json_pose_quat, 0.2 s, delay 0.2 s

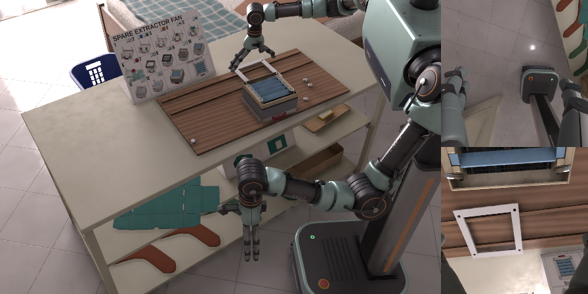R 405 -552 137, 1 0 -100, 92 38 1, 126, tips 0 -100 127, 12 100 130, -12 99 131. L 512 317 192, 0 0 -100, 0 -100 0, 126, tips 0 75 145, 12 -74 147, -12 -74 147. Base. Camera 608 982 1214, -3 -70 -71, -100 6 -2
{"right": {"position": [0.405, -0.552, 0.137], "rotation": [0.005, 0.556, 0.831, 0.003], "gripper": 0.126, "thumb": [0.000, -0.100, 0.127], "index": [0.012, 0.100, 0.130], "middle": [-0.012, 0.099, 0.131]}, "left": {"position": [0.512, 0.317, 0.192], "rotation": [0.000, 1.000, 0.000, -0.001], "gripper": 0.126, "thumb": [0.000, 0.075, 0.145], "index": [0.012, -0.074, 0.147], "middle": [-0.012, -0.074, 0.147]}, "base": [0.000, 0.000, 0.000]}

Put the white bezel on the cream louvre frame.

{"right": {"position": [0.375, -0.638, 0.097], "rotation": [0.002, 0.538, 0.843, 0.005], "middle": [-0.012, 0.100, 0.130]}, "left": {"position": [0.511, 0.317, 0.193], "rotation": [0.000, 1.000, 0.000, 0.000]}}
